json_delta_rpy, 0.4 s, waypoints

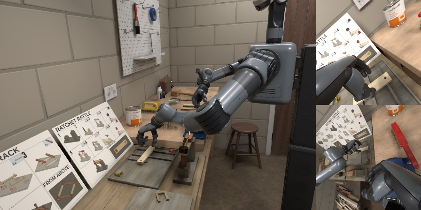R 367 31 210, -60 74 -29, 64 23 -73, 23, tips 17 27 123, 25 67 125, 6 67 124, -14 67 121. L 570 274 33, 4 0 -100, -98 -18 -4, 41, tips 16 -18 123, 26 -75 125, 6 -76 125, -13 -40 66. Base. Camera -35 1103 538, 52 -81 -28, -85 -53 -5

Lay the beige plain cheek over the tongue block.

{"right": {"thumb": {"thumb_x": 0.0, "thumb_y": 0.6, "thumb_z": 0.0}, "index": {"index_x": -0.3, "index_y": 0.2, "index_z": 0.0}, "middle": {"middle_x": 0.0, "middle_y": 0.1, "middle_z": 0.0}, "ring": {"ring_x": -0.5, "ring_y": 0.6, "ring_z": 0.1}}, "left": {"position": {"x": 2.2, "y": -0.6, "z": -45.4}, "rotation": {"roll": -0.2, "pitch": -0.6, "yaw": 0.9}, "thumb": {"thumb_x": 0.1, "thumb_y": 0.3, "thumb_z": 0.0}, "index": {"index_x": -0.3, "index_y": 0.1, "index_z": 0.0}, "middle": {"middle_x": 0.0, "middle_y": -0.4, "middle_z": 0.0}, "ring": {"ring_x": -0.2, "ring_y": 0.0, "ring_z": -0.7}}}
